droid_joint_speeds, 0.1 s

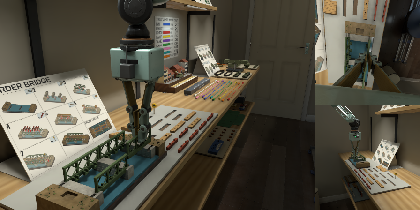R joints -28 49 80 0 51 119, 835 427 139, 0 0 -100, -100 2 0, 5. Torso joints 163. Camera 490 1019 430, 42 -86 -29, -90 -44 0

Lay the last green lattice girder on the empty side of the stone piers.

[0.00, 0.01, -0.01, 0.00, 0.00, 0.00, 1.00, 0.000]
